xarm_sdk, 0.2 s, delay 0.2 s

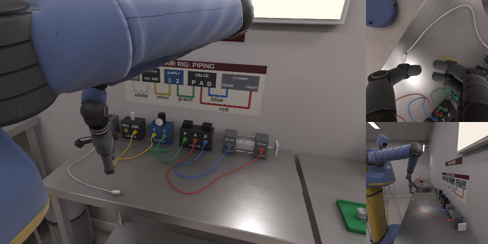R 522 -79 104, 30 11 -95, 78 55 31, 22, tips 0 -23 159, 15 22 160, -15 22 160. Base. Camera -143 -530 636, 88 23 -43, 25 -97 1
arm.set_servo_cartesian([521.9, -78.6, 103.8, 161.9, 4.8, 123.5])
arm.set_gripper_position(125)
arm.move_thumb(0.0, -23.1, 158.6)
arm.move_index(15.2, 21.6, 159.9)
arm.move_middle(-15.2, 22.1, 159.8)
base.move(0.0, 0.0, 0.0)

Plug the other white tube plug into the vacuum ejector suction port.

arm.set_servo_cartesian([489.2, -102.4, 57.2, 178.3, -0.4, 117.0])
arm.set_gripper_position(126)
arm.move_thumb(0.0, -23.5, 158.4)
arm.move_index(15.2, 21.9, 160.0)
